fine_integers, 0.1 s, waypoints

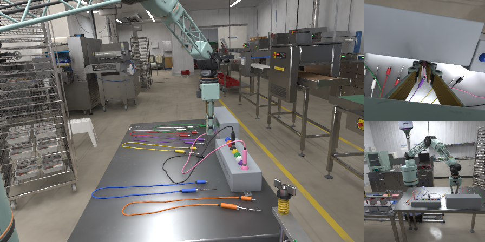R 703 -734 68, -1 1 -100, -100 0 1, 12. Base. Camera -520 -578 473, 96 -1 -27, -3 -100 -6
70251,-73387,6771,-22214,22158,180,1207,0,0,0

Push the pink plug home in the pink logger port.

70205,-73447,6720,-22259,22160,-82,46,-53,-6,0
